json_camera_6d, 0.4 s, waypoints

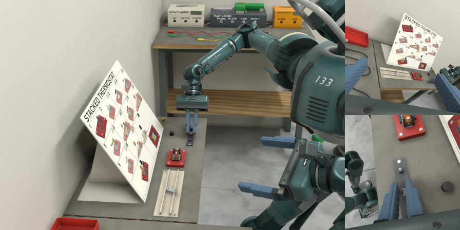R 65 53 1481, -6 97 -22, -99 -3 12, 12. L 170 98 859, -77 -5 63, 47 -71 53, 110. Base. Camera 754, -2 -89 -46
{"right": {"position": [0.065, 0.053, 1.481], "rotation": [-0.106, -0.221, -0.969, -0.993, -0.033, 0.116], "gripper": 0.012}, "left": {"position": [0.170, 0.098, 0.859], "rotation": [-0.420, -0.707, -0.569, 0.475, -0.705, 0.526], "gripper": 0.110}, "base": [0.000, 0.000, 0.000]}

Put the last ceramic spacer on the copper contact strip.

{"right": {"position": [0.062, 0.045, 1.473], "rotation": [-0.105, -0.221, -0.970, -0.993, -0.033, 0.115], "gripper": 0.010}, "left": {"position": [0.170, 0.098, 0.859], "rotation": [-0.420, -0.707, -0.569, 0.475, -0.705, 0.526], "gripper": 0.110}, "base": [0.000, 0.000, 0.000]}
